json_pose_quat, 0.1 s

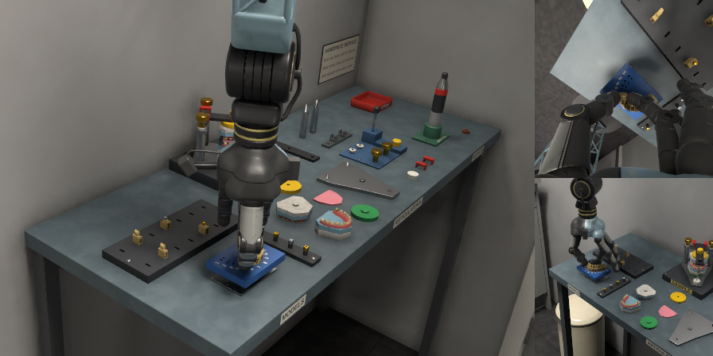R 475 337 60, 0 0 -100, 84 -54 0, 9, tips 0 -17 175, 30 95 176, 0 15 178, -30 98 175. Camera -159 841 589, 68 -57 -45, -60 -79 9
{"arm": {"position": [0.475, 0.337, 0.060], "rotation": [0.001, 0.878, 0.479, -0.003], "gripper": 0.009, "thumb": [0.000, -0.017, 0.175], "index": [0.030, 0.095, 0.176], "middle": [0.000, 0.015, 0.178], "ring": [-0.030, 0.098, 0.175]}}

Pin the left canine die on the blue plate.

{"arm": {"position": [0.475, 0.338, 0.058], "rotation": [0.001, 0.877, 0.480, -0.002], "gripper": 0.000, "thumb": [0.000, -0.006, 0.171], "middle": [0.000, -0.003, 0.170]}}
